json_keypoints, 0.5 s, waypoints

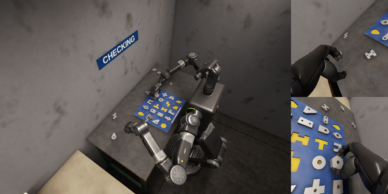R 428 -79 919, 1 0 -100, 38 92 0, 40, tips 15 18 124, 24 72 126, 7 73 125, -10 42 56, -22 41 51. L 332 420 1067, 0 0 -100, -98 18 0, 44, tips 15 -17 124, 24 -76 125, 7 -76 125, -10 -40 66, -21 -39 59. Base. Camera -47 797 2050, 37 -54 -76, -84 -54 -3
{"right": {"points": [427.0, -78.4, 1039.1, 416.9, -106.3, 919.1, 439.9, -51.2, 919.2], "thumb": [14.5, 17.9, 124.3], "index": [23.7, 72.4, 125.6], "middle": [6.7, 72.7, 125.1], "ring": [-10.3, 41.9, 56.2], "little": [-21.8, 41.3, 51.0]}, "left": {"points": [332.0, 419.7, 1186.9, 300.6, 425.2, 1066.9, 363.2, 413.8, 1066.9], "thumb": [15.0, -17.2, 124.1], "index": [24.1, -76.0, 125.0], "middle": [6.6, -75.7, 125.2], "ring": [-9.9, -40.1, 65.8], "little": [-21.1, -38.8, 59.3]}, "base": [0.0, 0.0, 0.000]}

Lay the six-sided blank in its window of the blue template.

{"right": {"points": [330.4, 28.8, 1046.6, 331.3, 6.7, 926.6, 330.1, 50.9, 926.6], "thumb": [16.4, 41.9, 118.3], "index": [22.5, 61.8, 123.6], "middle": [6.2, 61.3, 121.6], "ring": [-10.6, 42.1, 56.0], "little": [-21.4, 41.3, 50.9]}, "left": {"points": [332.0, 420.0, 1186.7, 300.6, 425.5, 1066.7, 363.0, 414.2, 1066.7], "thumb": [15.1, -16.5, 124.1], "middle": [6.6, -75.6, 125.2], "ring": [-10.0, -40.1, 65.7], "little": [-20.8, -38.8, 59.2]}, "base": [-0.1, 0.2, 0.000]}
